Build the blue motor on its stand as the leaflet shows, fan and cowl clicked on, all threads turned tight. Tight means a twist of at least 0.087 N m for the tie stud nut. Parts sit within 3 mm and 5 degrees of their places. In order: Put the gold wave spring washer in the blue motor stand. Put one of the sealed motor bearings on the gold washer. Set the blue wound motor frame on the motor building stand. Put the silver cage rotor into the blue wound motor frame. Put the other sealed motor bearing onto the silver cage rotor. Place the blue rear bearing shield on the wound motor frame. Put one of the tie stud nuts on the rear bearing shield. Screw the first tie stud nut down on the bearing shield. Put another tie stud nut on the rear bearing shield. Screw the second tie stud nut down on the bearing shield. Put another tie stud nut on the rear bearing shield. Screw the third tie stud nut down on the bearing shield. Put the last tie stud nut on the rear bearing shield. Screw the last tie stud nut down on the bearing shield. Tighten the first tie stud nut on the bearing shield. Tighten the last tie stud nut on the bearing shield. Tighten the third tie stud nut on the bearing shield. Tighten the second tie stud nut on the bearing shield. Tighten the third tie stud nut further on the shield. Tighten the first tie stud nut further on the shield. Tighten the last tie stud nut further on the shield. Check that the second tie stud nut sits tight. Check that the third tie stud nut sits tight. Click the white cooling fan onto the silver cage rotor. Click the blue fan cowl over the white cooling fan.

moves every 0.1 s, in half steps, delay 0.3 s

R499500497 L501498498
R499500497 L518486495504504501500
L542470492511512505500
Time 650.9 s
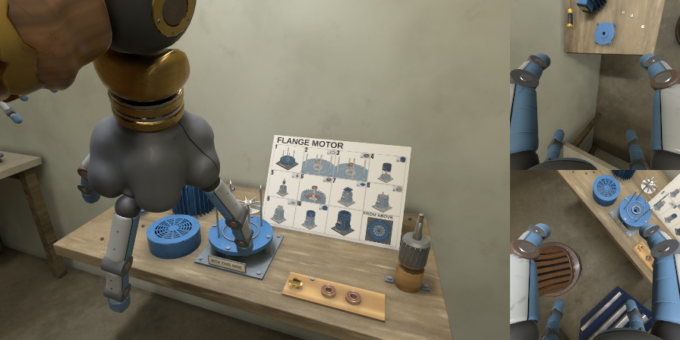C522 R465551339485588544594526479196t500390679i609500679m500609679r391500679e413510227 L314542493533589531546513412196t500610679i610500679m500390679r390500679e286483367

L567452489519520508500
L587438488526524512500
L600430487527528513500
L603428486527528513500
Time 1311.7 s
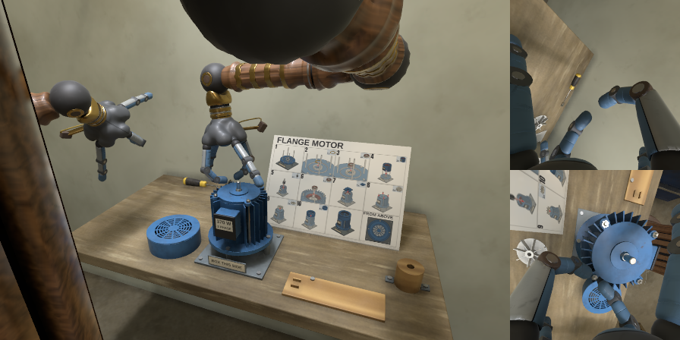C522 R478590452510598483417499444023t500479663i645500658m500521662r355500658e554508402 L396567486506557582411466530024t500522663i644500660m500478663r354500657e298545388

R548498479503590502500e558524449
R547500480502592504500e556528444
R547498480499592504500e553530442
R545498479497592505500e549530441
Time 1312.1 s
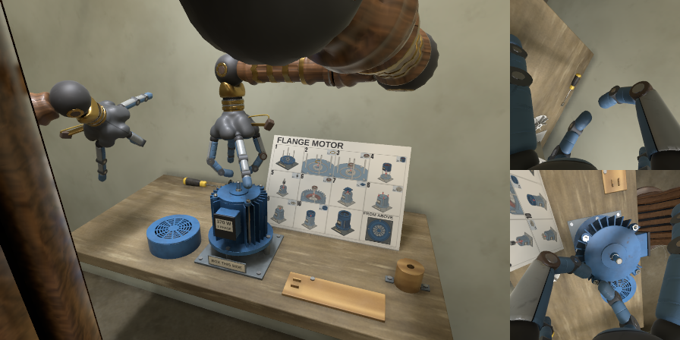C522 R484586449502599485401500488024t500478663i645500658m500522663r355500658e565509395 L396567486506557582411466530024t500522663i644500660m500478663r354500657e298545388

R544502481494586506500
R534512484494566506500
R524522489495544504500
R512518493496520502500
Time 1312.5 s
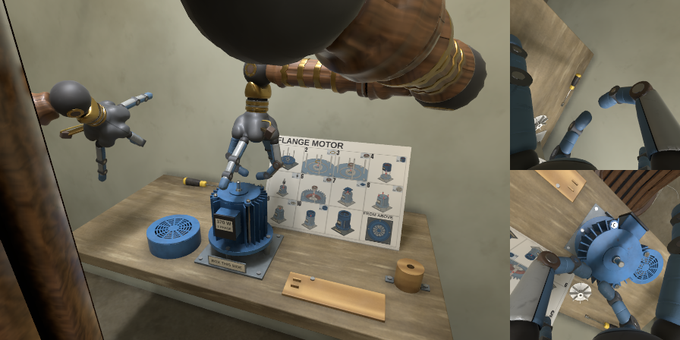C522 R494586445489599488417497555024t500478663i645500658m500522663r355500658e577515381 L396567486506557582411466530024t500522663i644500660m500478663r354500657e298545388

hold
hold
R499498497
hold
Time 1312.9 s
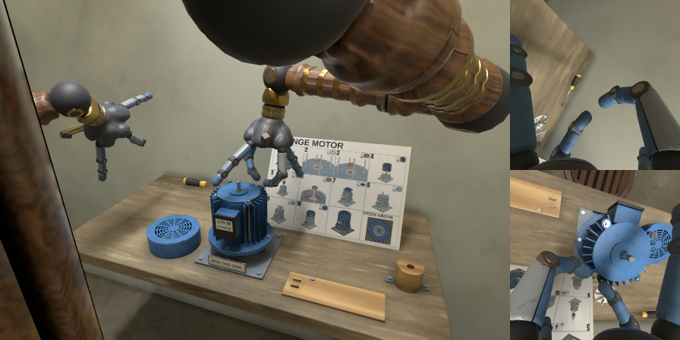C522 R499589443482598490442498581024t500478663i645500658m500522663r355500658e582521373 L396567486506557582411466530024t500522663i644500660m500478663r354500657e298545388

hold
R501502498t500502500m500499500
R499506497t500505497i498500502m500492495r502500502
R499508497t500502500i501500500m500498500r499500500
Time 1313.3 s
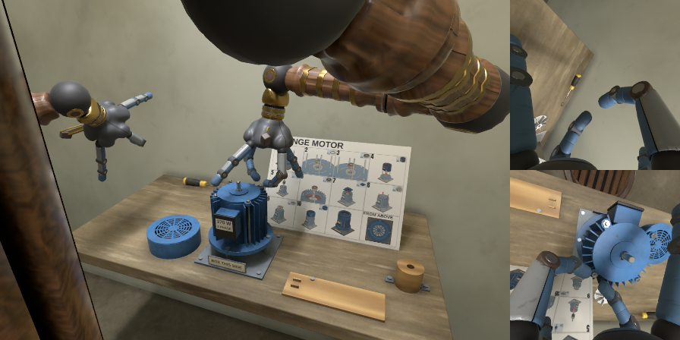C522 R499589443482598490441498581024t500478663i645500658m500522663r355500658e581521373 L396567486506557582411466530024t500522663i644500660m500478663r354500657e298545388

R499508497499502497500t500503498i500500501m500495497r500500501
Rt500510494i494500505m500486491r504500504
R502500497500500500500t500501500i499500500m500499500r500500499
Rt500505498i499500501m500493496r503500502
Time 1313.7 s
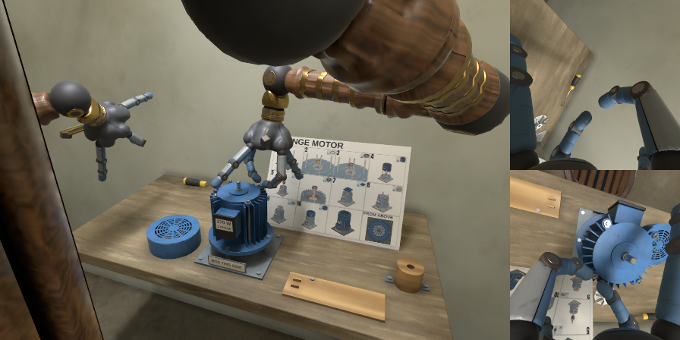C522 R499591443483598489441498581017t500481661i646500658m500518661r354500658e581522373 L396567486506557582411466530024t500522663i644500660m500478663r354500657e298545388

Rt500495505i505500496m500508507r497500497
Rt500499503i507500494m500504505
Rt500501503m500501505
R498500499
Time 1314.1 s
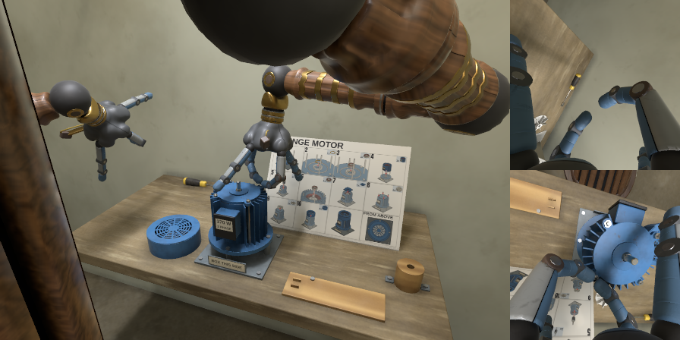C522 R499591443483598489442499581004t500487659i640500663m500511657r357500660e581522374 L396567486506557582411466530024t500522663i644500660m500478663r354500657e298545388

Rt500504501i501500499m500496501
R501498498t500505500m500495500
Rt500500501m500495500
Rt500501498m500498497
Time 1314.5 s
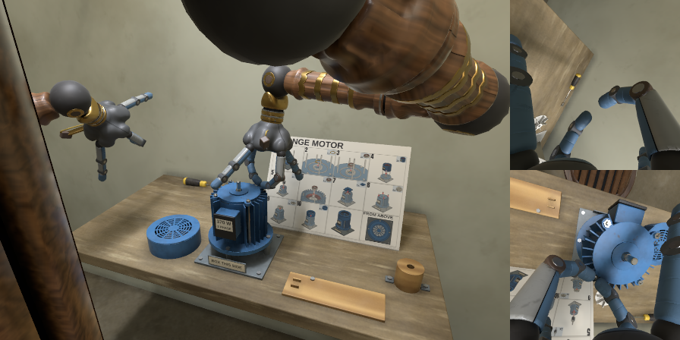C522 R498591443483598489442499581006t500487662i646500658m500513663r354500658e581522374 L396567486506557582411466530024t500522663i644500660m500478663r354500657e298545388

R501502498500502500500t500503497i497500502m500495495r504500504
R502502497500504500500i494500505r506500505
Rt500505497i492500506m500494496r508500506
Ri492500506m500493495r508500506
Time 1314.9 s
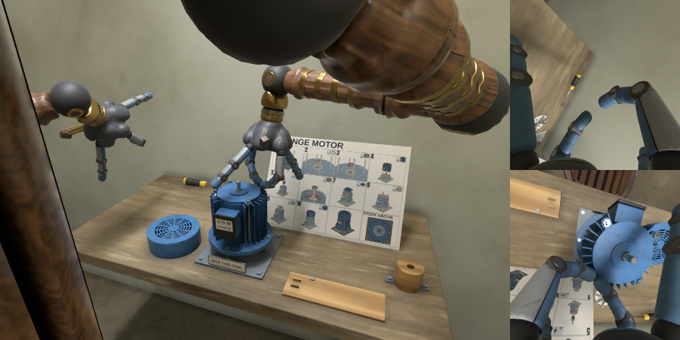C522 R498591443483598489442499581003t500488663i646500658m500511663r354500658e581522374 L396567486506557582411466530024t500522663i644500660m500478663r354500657e298545388

Ri492500506m499492495r508500506
Rt500506496i492500505m499491494r508500505
Ri492500505m499490493r508500505
Rt500507495i494500504
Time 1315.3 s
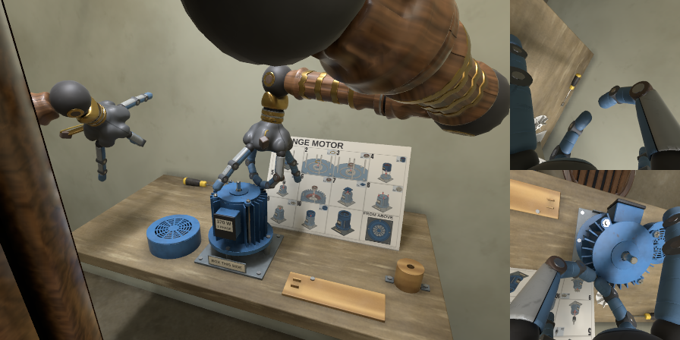C522 R498591443483598489443499582003t500489663i637500665m500512663r363500665e581522374 L396567486506557582411466530024t500522663i644500660m500478663r354500657e298545388

R501500498500502500500i500500501m499489492r500500501
Rt500508494i503500499m499488491r497500499
R501500498500502500500i503500498m499487491r496500498
R501500498500502500500m499486490
